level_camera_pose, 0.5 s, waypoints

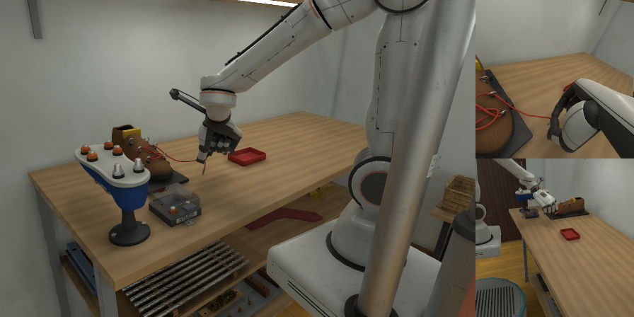R -86 381 913, -28 96 10, 33 0 95, 0, tips 24 58 156, 27 74 157, 9 64 89, -14 61 79, -31 59 72. Base. Camera 445, 2 37 93, 100 -4 0
R479595478472596510533500595000t500500500i500500500m500500500r500500500l500500500 B500500500

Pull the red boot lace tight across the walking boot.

R481596476477597509536500593000t500507496i500494497m500500501r500500499l501500500
